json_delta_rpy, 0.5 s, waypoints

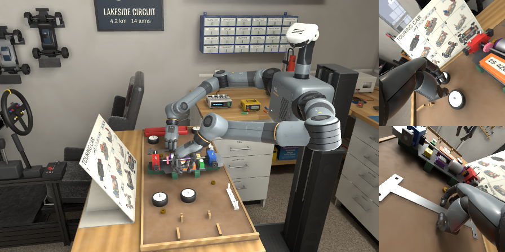R 613 -125 8, 0 0 -100, 21 98 0, 6, tips 17 29 107, 25 60 109, 6 44 69, -13 41 62. L 589 248 136, 0 0 -100, -100 0 0, 16, tips 17 -31 124, 25 -63 125, 6 -63 124, -13 -40 67. Base. Camera 669 1166 737, -10 -91 -41, -99 10 1

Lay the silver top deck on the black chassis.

{"right": {"position": {"x": 0.3, "y": 0.0, "z": 23.3}, "rotation": {"roll": 0.2, "pitch": 0.2, "yaw": -0.9}, "grip": 0.00, "thumb": {"thumb_x": 0.8, "thumb_y": 6.0, "thumb_z": -1.6}, "index": {"index_x": -1.1, "index_y": -6.5, "index_z": -2.9}, "middle": {"middle_x": 0.0, "middle_y": 0.0, "middle_z": -2.2}, "ring": {"ring_x": 0.0, "ring_y": 0.1, "ring_z": -2.2}}, "left": {"position": {"x": 0.5, "y": 0.0, "z": -0.4}, "thumb": {"thumb_x": 0.1, "thumb_y": 0.2, "thumb_z": 0.0}, "index": {"index_x": -0.4, "index_y": 0.8, "index_z": 0.0}, "middle": {"middle_x": 0.0, "middle_y": -0.3, "middle_z": 0.0}, "ring": {"ring_x": 0.0, "ring_y": -0.1, "ring_z": -0.2}}, "base": {"forward": 0.0, "left": 0.1, "turn_left": 0.0}}
